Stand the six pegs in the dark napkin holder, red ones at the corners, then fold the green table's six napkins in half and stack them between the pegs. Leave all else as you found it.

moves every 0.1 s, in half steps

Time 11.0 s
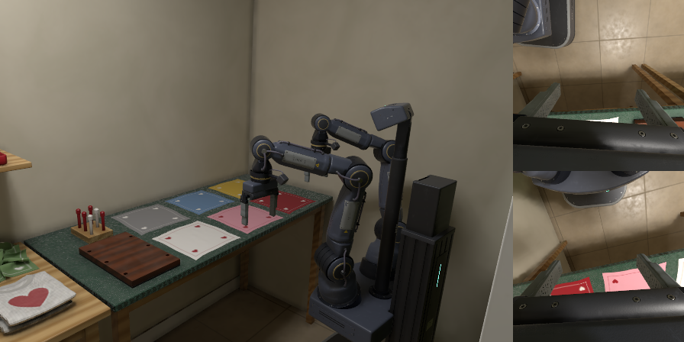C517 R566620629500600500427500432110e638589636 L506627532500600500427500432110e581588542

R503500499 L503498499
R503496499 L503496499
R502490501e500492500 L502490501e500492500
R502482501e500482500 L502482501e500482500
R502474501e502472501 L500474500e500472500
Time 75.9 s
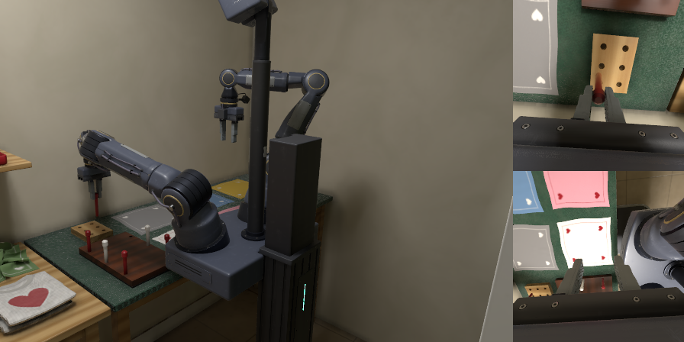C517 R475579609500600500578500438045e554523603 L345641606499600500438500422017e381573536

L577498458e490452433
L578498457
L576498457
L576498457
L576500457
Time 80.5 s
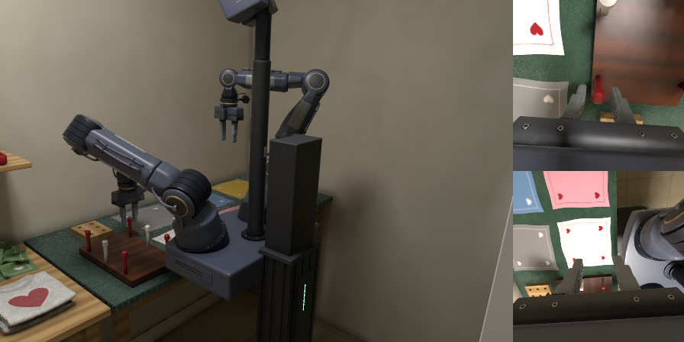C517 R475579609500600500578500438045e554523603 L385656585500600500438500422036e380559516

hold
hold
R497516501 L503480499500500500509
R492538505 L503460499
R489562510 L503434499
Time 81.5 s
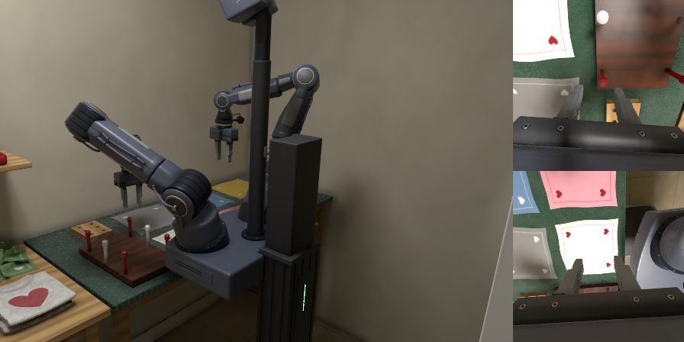C517 R471600612500600499578499438045e544519603 L388639585500600500430500429045e385550512

R491544504 L548502499500542500500
R491542504 L545502499500542500500
R492544502 L545502499500540500500
R490542501 L547502501500540500500
R490542501 L548502499500540500500e496508510
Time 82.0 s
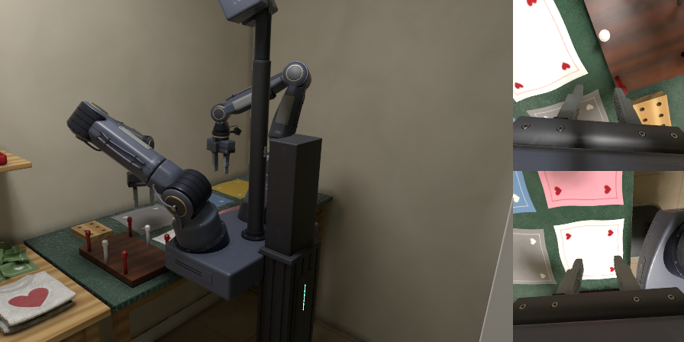C517 R467613613500600500578500438045e536517603 L400639585499600500408500461045e385550515

R492544502 L546502498500542500500
R491542504 L543502498500540500500
R491544504 L547500501500542500500
R490544501 L548500499500542500500
R490544501 L546500498498540499500
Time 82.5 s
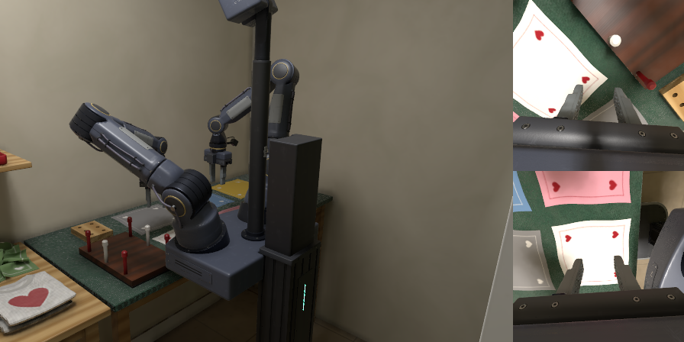C517 R465624614500600499578499438045e524515604 L412640585499600500400499497045e385551518

R491542504 L546502498498540499500e497512520
R491542504 L545502499500540500500e497514520
R492542502 L546502498500542500500
R490544501 L545504499500540500500
R490550501 L545512499500540500500
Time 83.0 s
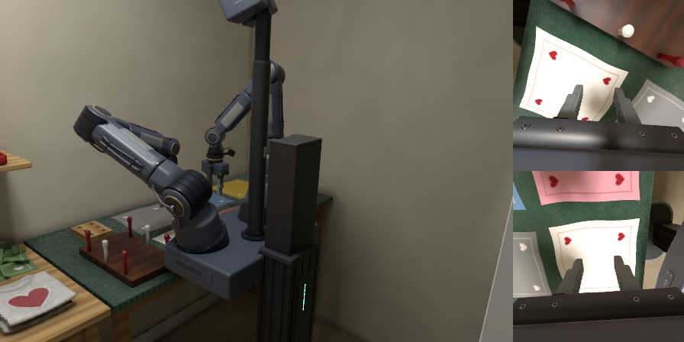C517 R462636615500600499578500438045e511516606 L423641585499600500406500533045e385554523

R490560501 L542528497500536500500
R492578502 L537558497500532500500
R493590500 L531582496500528500500e489552545
R494592499 L525588494501522498500e488558542
R495576497502500501500 L520576494501516498500e492550535
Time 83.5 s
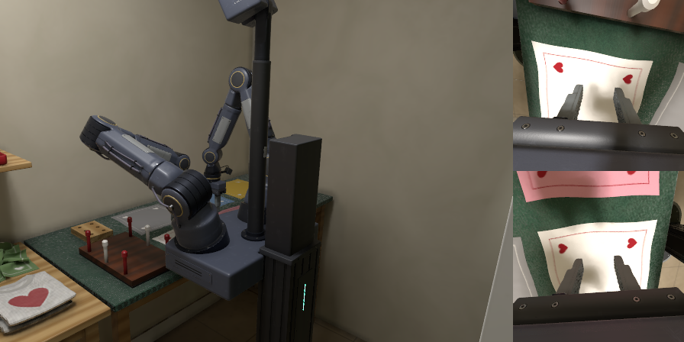C517 R459656616500600499578499437045e487524611 L432656585500600500418500557045e384563534

R497558498 L516558493500512500500e497536528
R498538499 L509538496500508500500e500526519
R500520500 L506518499502504501500e499514509
L503506499
hold
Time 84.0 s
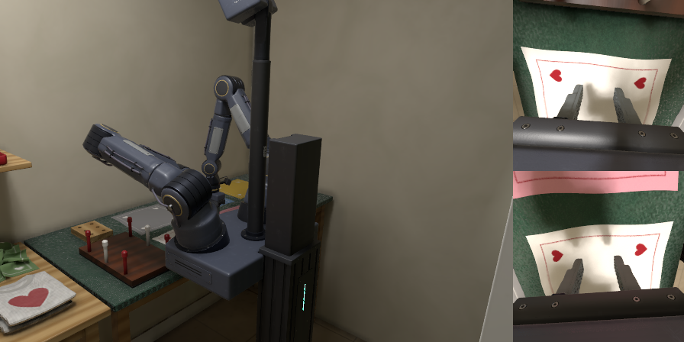C517 R459665616500600500578500437045e475530613 L434665584500600500422500562045e384569538

hold
R501510498 L501510498
R501522498 L501522498
R501534498 L501536498
R501540498 L501540498
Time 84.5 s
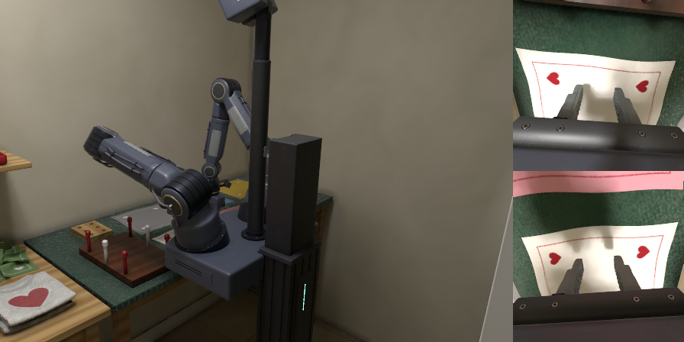C517 R459669615500600500578500437045e471533613 L434669584500600500422500562045e384571540

R502536497 L501536498498502499500
R501526498 L501526498
R501514498 L501514498500500500500
L501504498
hold
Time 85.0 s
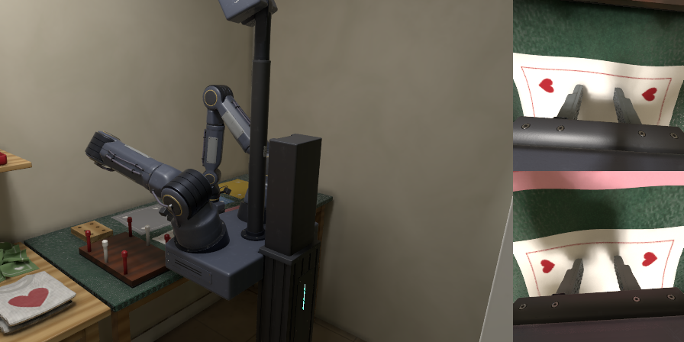C517 R459676615500600500578500438045e465539614 L434676584500600500422500563045e384575542

hold
L501500498
R501500498 L501502498
R501502498 L501504498
R502504501 L501504498
R502504501 L501504498
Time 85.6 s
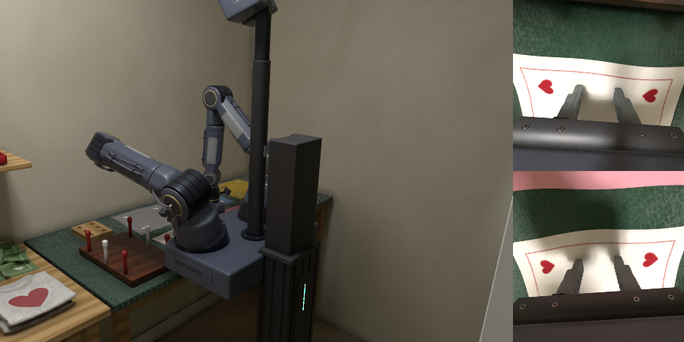C517 R459676615500600500578500437045e465539614 L434676584500600500422500563045e384576542

R501504498 L501504498
R502504497 L500504500
R501504498 L500504500
R503504499
hold
hold
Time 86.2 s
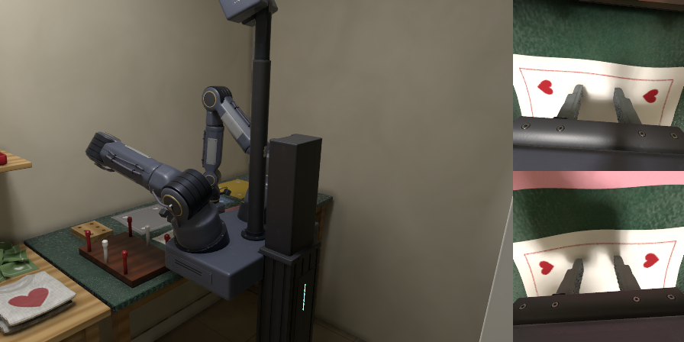C517 R459677615500600500578500438044e464540614 L434677584500600500422500563045e384576542

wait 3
R503504499500500500496 L501504498500500500496
R503502499
hold
hold
L501502498
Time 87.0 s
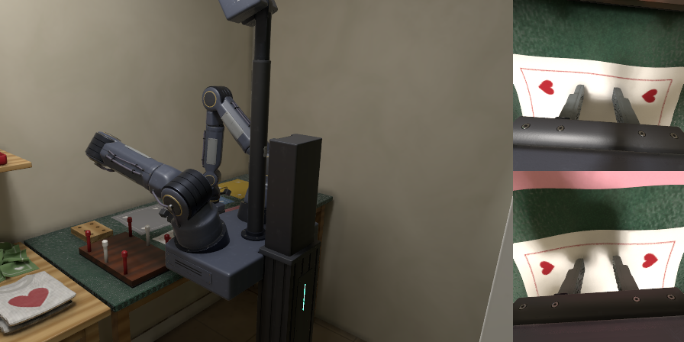C517 R459677615500600500578500437041e464540615 L434677584500600500422500563041e384576542

R501504498
R501504498500500500495 L501504498500500500495
hold
R503502499
hold
R503502499500500500495 L501504498500500500495
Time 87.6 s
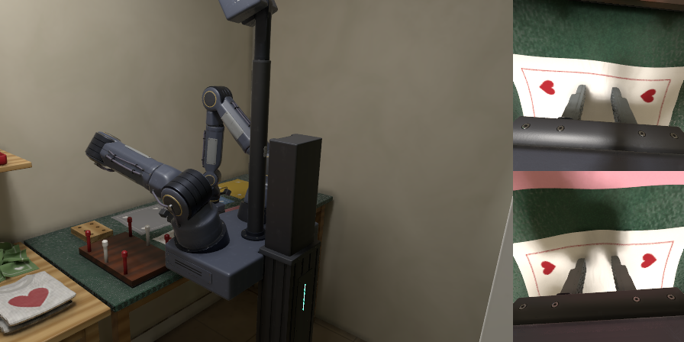C517 R459677615500600500578500437032e464540615 L434677584500600500422500563032e384576542

hold
R500504500 L501502498
hold
R501502498500500500495 L501504498500500500495
hold
R503504499
hold
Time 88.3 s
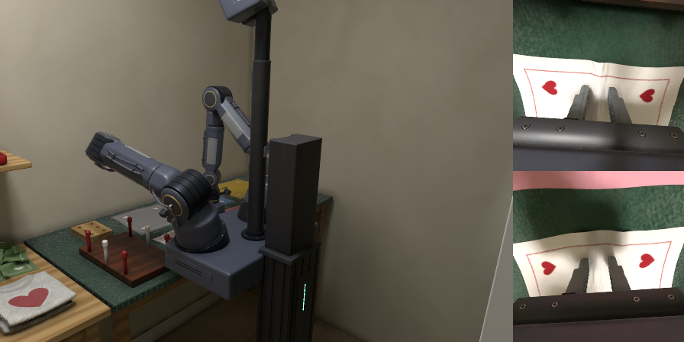C517 R459677615500600500578500437028e464540615 L434677584500600500422500563028e384576542

R501504498500500500495 L501504498500500500495
R501502498
hold
hold
R501504498500500500495 L501504498500500500495
hold
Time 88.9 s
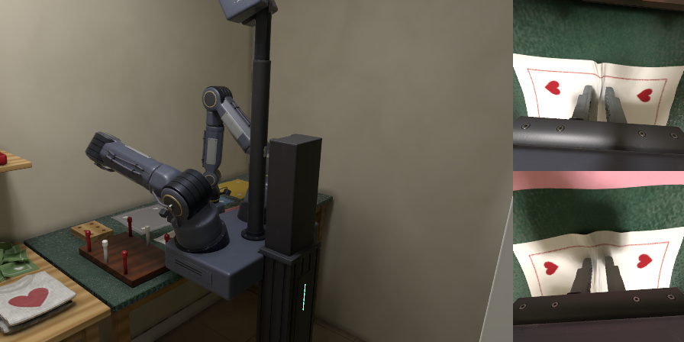C517 R459677615500600500578500437019e464540615 L434677584500600500422500563019e384576542

hold
R503502499
R503502499500500500494 L501504498500500500495
hold
R501504498 L501502498500500500497
hold
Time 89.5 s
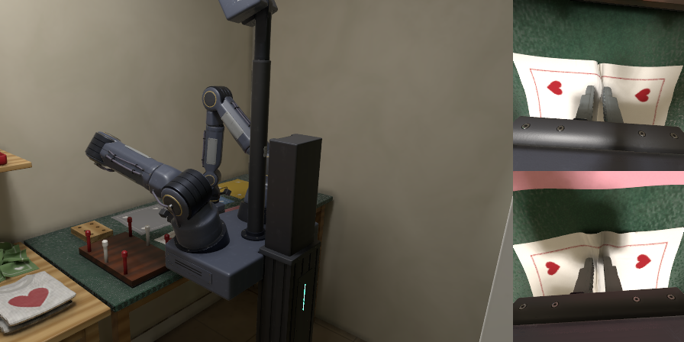C517 R459677615500600500578500437014e464540615 L434677584500600500422500563012e384576542

R501504498500500500496 L501504498500500500497
hold
R501502498500500500497
hold
L501504498498500499497
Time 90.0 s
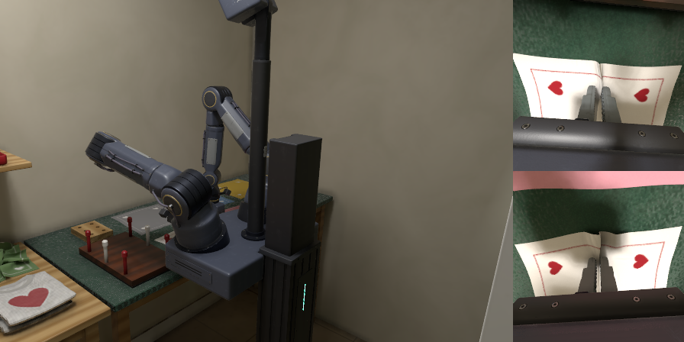C517 R459677615500600500578500437005e464540615 L434677584500600500422500563009e384576542

R501504498
L501504498500500500504
hold
R501502498500500500495 L501504498500500500495
hold
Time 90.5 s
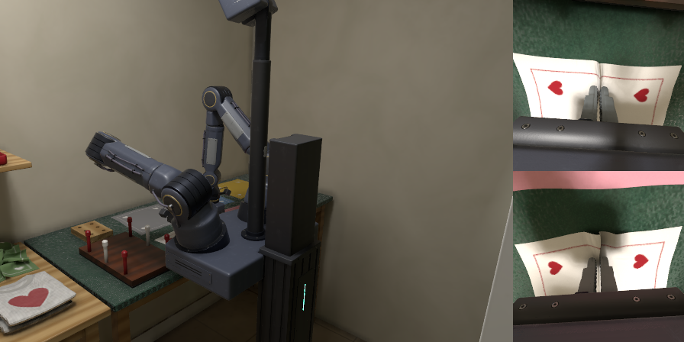C517 R459677615500600500578500437006e464540615 L434677584500600500422500563004e384576542

R501504498
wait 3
R504502498
hold
hold
R503504499
hold
hold
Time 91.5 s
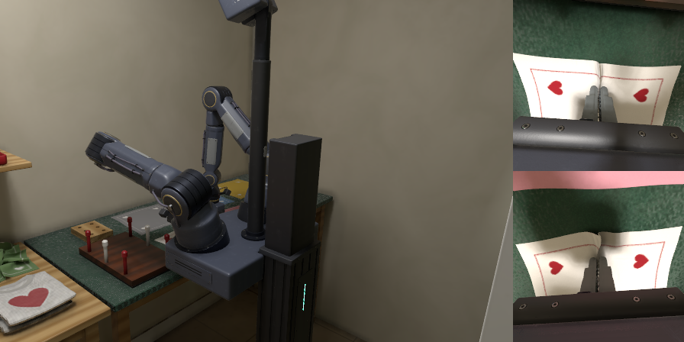C517 R459677615500600500578500437002e464540615 L434677584500600500422500563002e384576542

R504496498 L501496498
R504486498 L501486498
R501472498 L501472498
R501462498 L502460497
R501454498 L501452498
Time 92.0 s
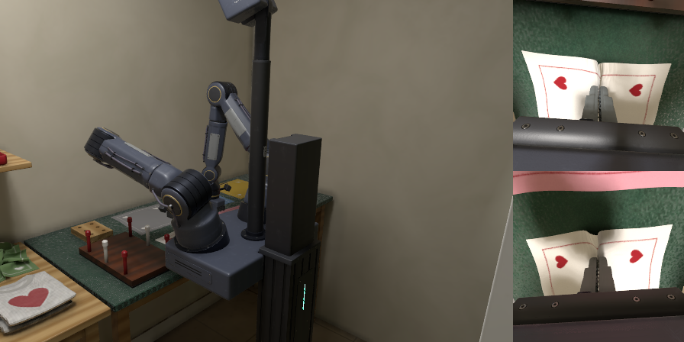C517 R459671615500600500578500437002e469536614 L434671584500600500422500563002e384572540

R501450498 L503450499
R500446500 L502448501e502472482
R502448501 L501450498e502476482
R500448500 L498448499e503474480
R500450500 L497448501e506474483
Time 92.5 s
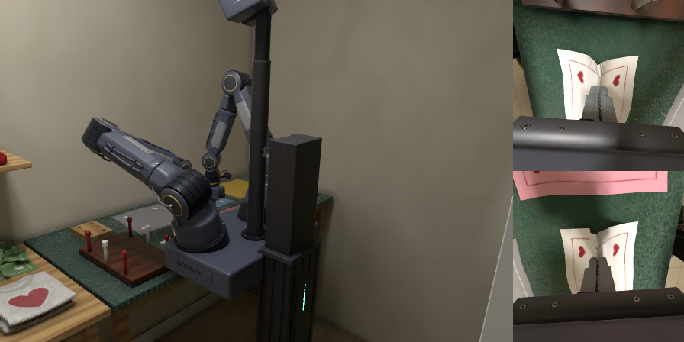C517 R459658615500600500578500437002e483526612 L433657584500600500422500563002e384564536

R499448502 L498448503e504474482
R496448502 L498448503e504474482
R495448504 L496450502e506474483
R496450502 L496450502e506476483
R496456502 L496456502e505480484
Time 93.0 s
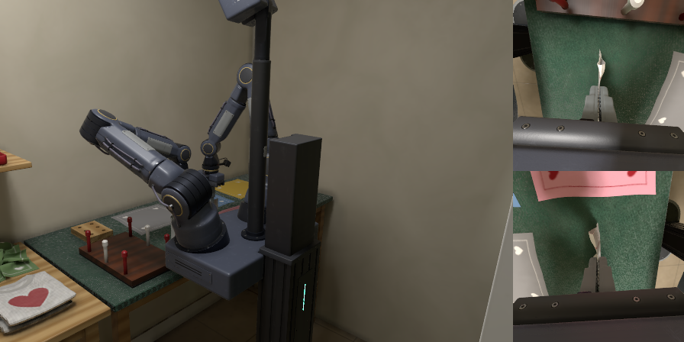C517 R458644616500600500578500437002e497519609 L432644585500600500422500563002e386557530

R496464502 L496464502e505486489
R497474501500498500500 L497474501e504490490
R500480500 L497480501e503494495
hold
R500496500 L501496498
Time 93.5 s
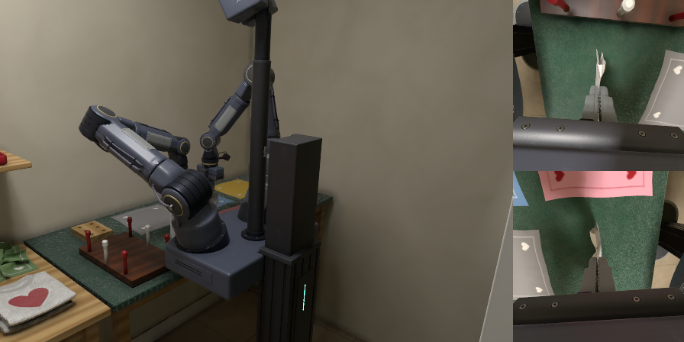C517 R457639617500600500578500438002e503518608 L432639586500600500422500563002e386554528

hold
hold
hold
hold
hold
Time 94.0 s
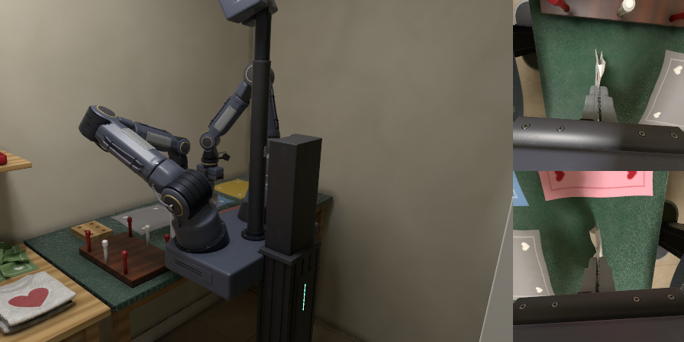C517 R457639617500600500578500438002e503518608 L432639586500600500422500563002e386554528

hold
hold
hold
hold
hold
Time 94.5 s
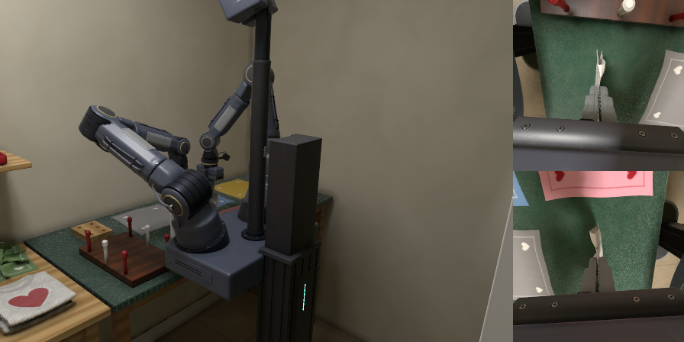C517 R457639617500600500578500438002e503518608 L432639586500600500422500563002e387554528

hold
hold
hold
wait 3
R495490497500496500500 L500490493499496502500
R485480493500490500500 L497482489499490502500
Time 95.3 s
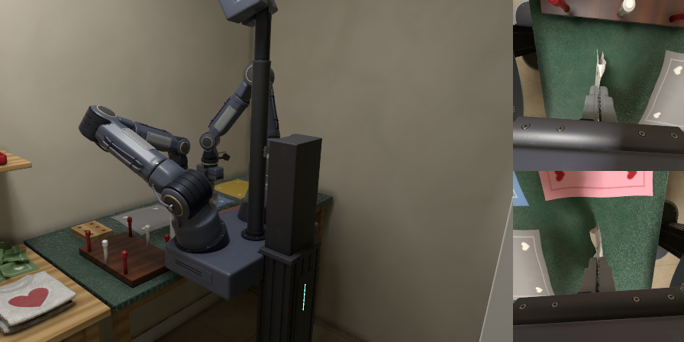C517 R457639617500600500579500438002e503518608 L432639586500600500422500562002e387554528

R475468491502484501500 L497470482500484500500
R470462488500480500500 L496462476500478500500
R461452488500474500500 L493452472500474500500
R456448487500472500500 L492448471500472500500
R455446486502472501500 L491446469500470500500e514466447
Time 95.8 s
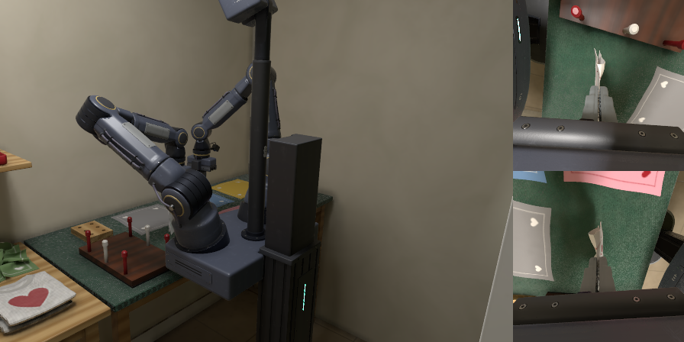C517 R449630615500600500588500452002e505517607 L430630581500600500412500548002e389545518

R455446486500470500500 L492446467500470500500e516466447
R454452483500470500500 L492450467500470500500e518468448
R455460482500470500500 L493458470500470500500
R455472477500472500500 L492472471499472502500
R453480473500472500500 L491482473499472502500
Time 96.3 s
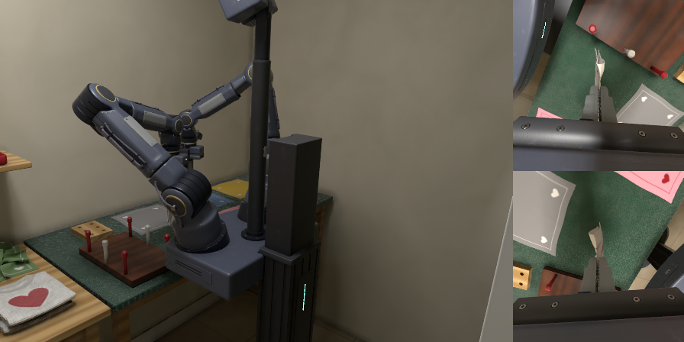C517 R436618610500600500598500479002e502517606 L428618572499600500402499521002e395537505

R452490471500472500500 L491490473500470500500
R452496468499470502500 L490494475500470500500
R453498466499470502500 L491498476500472500500
R452498468502470501500 L491498476500470500500
R452498468502470501500 L491498473500470500500
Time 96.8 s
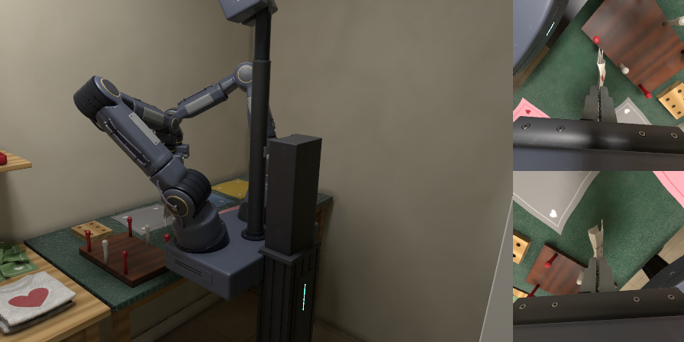C517 R423616602500600500600500505002e491520606 L425616566499600500400499495002e400532497

R453498466500470500500 L491498473500470500500e520488468
R451498465499470502500 L491498473500470500500e519490469
R452498468500470500500 L491496476500470500500
R452498468500470500500 L492496474500470500500
R452498468500470500500 L492498474500470500500
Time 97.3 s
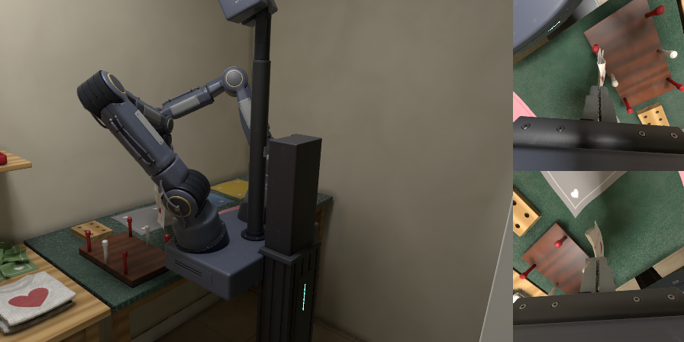C517 R411616595500600501596499529002e480524604 L422616560500600500404500471002e406528489

R453496466499472502500 L492498474500470500500
R453496466499470502500e458520484 L490496475500470500500
R453498466499472502500 L490496475500472500500
R452498463502472501500 L487498471500474500500
R451500458502476501500 L483500466500476500500
